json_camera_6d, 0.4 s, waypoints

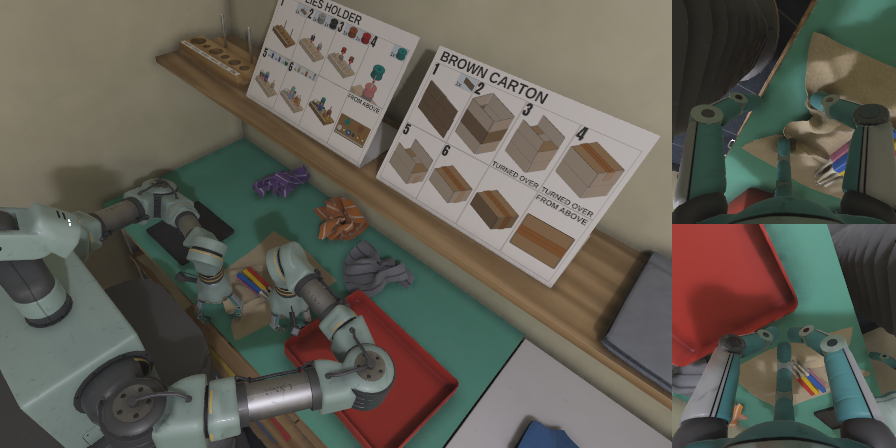R -115 246 1072, -6 69 72, -95 -25 16, 10, tips 0 -13 147, 11 7 147, -11 7 147. L -320 235 1183, -7 71 70, -32 -68 66, 68, tips 0 42 146, 31 -18 145, -41 -24 147. Base. Camera 1043, 6 -70 -71
{"right": {"position": [-0.115, 0.246, 1.072], "rotation": [-0.297, 0.674, -0.677, -0.953, -0.254, 0.165], "gripper": 0.010, "thumb": [0.000, -0.013, 0.147], "index": [0.011, 0.007, 0.147], "middle": [-0.011, 0.007, 0.147]}, "left": {"position": [-0.320, 0.235, 1.183], "rotation": [-0.944, 0.178, -0.278, -0.323, -0.678, 0.660], "gripper": 0.068, "thumb": [0.000, 0.042, 0.146], "index": [0.031, -0.018, 0.145], "middle": [-0.041, -0.024, 0.147]}, "base": [0.000, 0.000, 0.000]}

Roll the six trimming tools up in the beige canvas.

{"right": {"position": [-0.115, 0.246, 1.072], "rotation": [-0.297, 0.674, -0.677, -0.953, -0.254, 0.165], "gripper": 0.010, "thumb": [0.000, -0.014, 0.146], "index": [0.012, 0.006, 0.147], "middle": [-0.012, 0.007, 0.146]}, "left": {"position": [-0.322, 0.236, 1.184], "rotation": [-0.943, 0.169, -0.286, -0.322, -0.680, 0.659], "gripper": 0.104, "thumb": [0.000, 0.058, 0.147], "index": [0.051, -0.029, 0.146], "middle": [-0.056, -0.032, 0.146]}, "base": [-0.001, 0.000, 0.000]}
